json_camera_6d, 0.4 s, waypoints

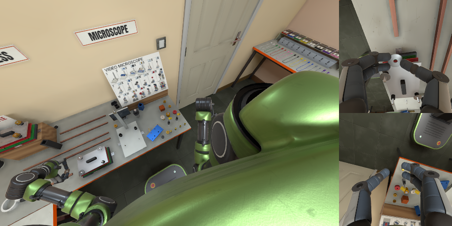R 218 27 795, 0 52 85, -63 66 -41, 26, tips 0 -22 145, 12 21 147, -12 21 146. L -629 359 694, -1 53 85, -25 -82 51, 17, tips 0 17 129, 12 -17 130, -12 -17 130. Base. Camera 879, 0 -52 -85
{"right": {"position": [0.218, 0.027, 0.795], "rotation": [0.778, 0.536, -0.327, -0.628, 0.663, -0.407], "gripper": 0.026, "thumb": [0.000, -0.022, 0.145], "index": [0.012, 0.021, 0.147], "middle": [-0.012, 0.021, 0.146]}, "left": {"position": [-0.629, 0.359, 0.694], "rotation": [-0.968, 0.211, -0.138, -0.252, -0.822, 0.510], "gripper": 0.017, "thumb": [0.000, 0.017, 0.129], "index": [0.012, -0.017, 0.130], "middle": [-0.012, -0.017, 0.130]}, "base": [0.000, 0.000, 0.000]}

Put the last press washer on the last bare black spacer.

{"right": {"position": [0.218, 0.027, 0.795], "rotation": [0.778, 0.537, -0.326, -0.628, 0.663, -0.408], "gripper": 0.026, "thumb": [0.000, -0.022, 0.145], "index": [0.012, 0.022, 0.146], "middle": [-0.012, 0.021, 0.147]}, "left": {"position": [-0.478, 0.302, 0.698], "rotation": [-0.966, -0.220, 0.135, 0.258, -0.821, 0.509], "gripper": 0.014, "thumb": [0.000, 0.016, 0.127], "index": [0.012, -0.015, 0.130], "middle": [-0.012, -0.016, 0.129]}, "base": [0.000, 0.000, 0.000]}
